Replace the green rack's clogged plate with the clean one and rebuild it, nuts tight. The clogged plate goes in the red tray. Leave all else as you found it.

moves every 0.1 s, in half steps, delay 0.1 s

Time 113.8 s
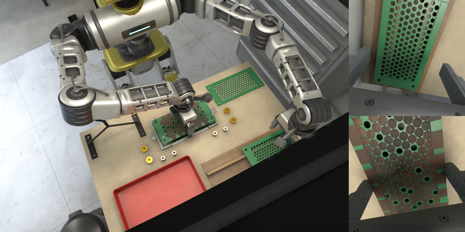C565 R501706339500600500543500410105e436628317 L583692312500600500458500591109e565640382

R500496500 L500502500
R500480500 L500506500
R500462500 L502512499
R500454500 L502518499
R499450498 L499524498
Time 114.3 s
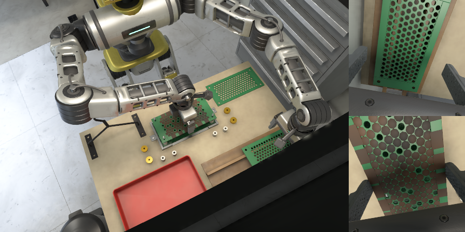C565 R501701339500600500543500410105e435626317 L583694312500600500457500591110e565641382

R498446494 L499530498
R496446485 L501534498
R488458456 L501534498
R478472425e461490492 L502534499e498510499
R472488402500502500500 L500530500
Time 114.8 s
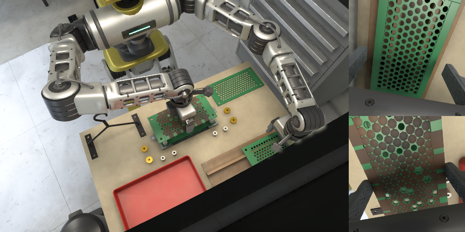C565 R499688332500600500543500410105e431621317 L583703312500600500458500591110e565645382

R468496389 L500526500
R464502383498502501500 L500522500
R464502383 L500516500
R467502385500502500500e481516493 L500512500
R467500385500502500500e491510496 L500508500
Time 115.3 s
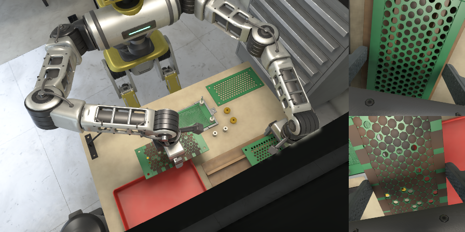C565 R490687301500600500542500409105e419625313 L583709312500600500458500591110e565647381

R467500385498502501500 L500504500
R469506392 L500502500
R475526414
R483544436
R493548467
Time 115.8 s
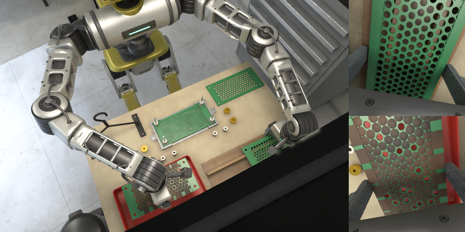C565 R481691274500600500541501409105e420631312 L583710312500600500458500591110e564648381

R500540492
R502520501
R501504502
hold
hold
L500500500500500500460
